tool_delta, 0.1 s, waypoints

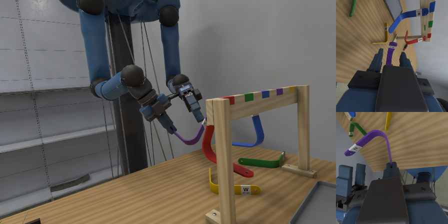R -1 147 685, 49 86 15, -81 52 -28, 4. L 99 102 708, 18 53 -83, -30 -77 -56, 48. Base. Camera 1078, -1 12 99, 100 9 0

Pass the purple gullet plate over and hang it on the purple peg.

R500501499500500499496 L501500533 B500499500
